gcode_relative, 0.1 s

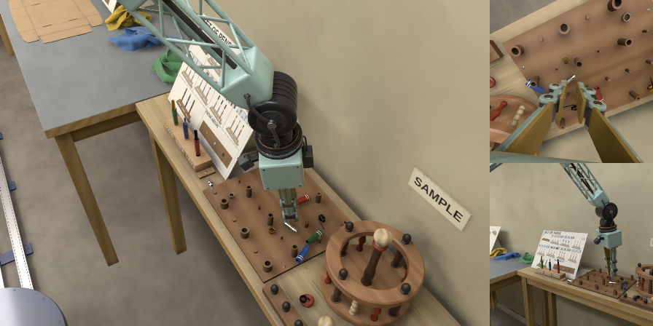R 859 -389 72, 19 0 -98, 51 85 10, 19. Camera 453 -895 869, 35 61 -71, 87 -49 0

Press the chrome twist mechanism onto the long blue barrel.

G91 G1 X0.3 Y1.6 Z-0.6 A1.6 B2.3 C-6.8 S18.8
